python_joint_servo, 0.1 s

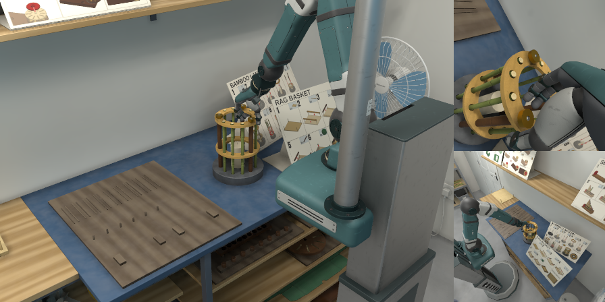R joints 9 15 132 -4 -24, 513 -75 1093, 0 -25 -97, 98 17 -5, 50, tips 15 14 125, 21 79 125, 4 79 125. Torso joints 778. Base. Camera -541 906 1764, 67 -56 -48, -65 -76 -2
arm.servo_j([0.163, 0.260, 2.303, -0.062, -0.422])
arm.gripper.move(0.050)
arm.move_thumb(0.015, 0.014, 0.125)
arm.move_index(0.021, 0.079, 0.125)
arm.move_middle(0.004, 0.079, 0.125)
torso.move(0.778)
base.move(0.000, 0.000, 0.000)

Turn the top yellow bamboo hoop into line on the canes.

arm.servo_j([0.161, 0.259, 2.305, -0.064, -0.418])
arm.gripper.move(0.043)
arm.move_thumb(0.015, 0.020, 0.125)
arm.move_index(0.021, 0.074, 0.125)
arm.move_middle(0.004, 0.074, 0.125)
